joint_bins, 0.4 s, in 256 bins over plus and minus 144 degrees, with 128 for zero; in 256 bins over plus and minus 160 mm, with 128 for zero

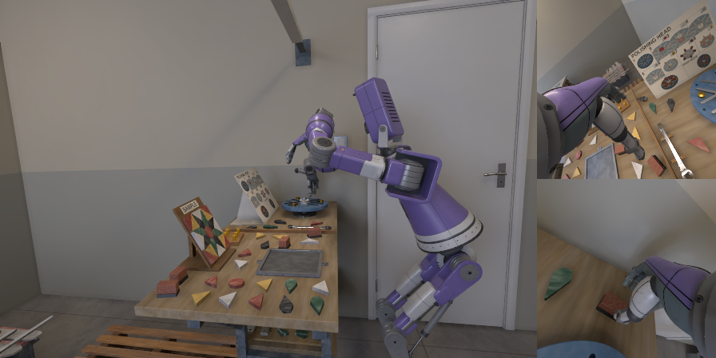R joints 117 73 -92 75 55 -94 103, 477 -604 81, 0 1 -100, -18 -98 -1, 52, tips 15 13 125, 24 80 125, 6 80 125, -10 41 66. L joints 133 4 -62 92 66 -115 77, 479 -79 343, 0 0 -100, -100 0 0, 96, tips 15 12 123, 21 -106 124, 4 -106 125, -13 -107 122. Torso joints 395. Base. Camera 320 1394 480, 21 -97 -15, -98 -21 -5

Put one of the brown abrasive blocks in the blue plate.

127 128 128 127 128 128 129 138 128 128 128 128 128 128 128 128 128 128 128 128 128 128 128 128 128 128 128 255 128 128 128 128 128 128 128 128 128 128 128 128 128 128 128 128
